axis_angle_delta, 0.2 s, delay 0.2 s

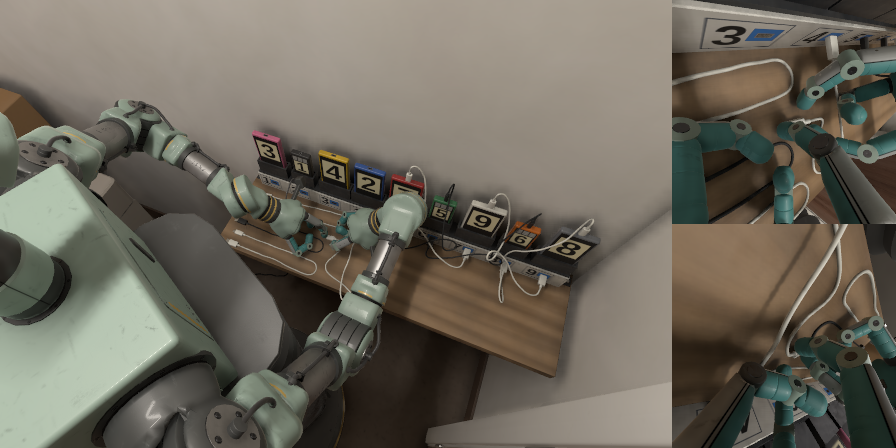R 439 55 815, -31 50 -81, -43 69 59, 31, tips 0 28 102, 18 11 146, -18 11 146. L 412 98 816, 50 -47 -73, 53 -50 68, 10, tips 0 0 147, 16 -10 108, -17 -10 109. Base. Camera 169 -295 1705, 28 39 -88, 75 -66 -5

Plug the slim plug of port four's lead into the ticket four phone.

right position: 0.0 0.0 0.0; gripper: 3.1; thumb: 0.0 0.0 0.0; index: 0.0 0.0 -0.1; middle: 0.0 -0.1 -0.1
left position: -0.3 0.1 -0.3; gripper: 1.0; thumb: 0.0 -0.1 0.0; index: 0.0 0.0 0.1; middle: 0.0 0.0 0.0
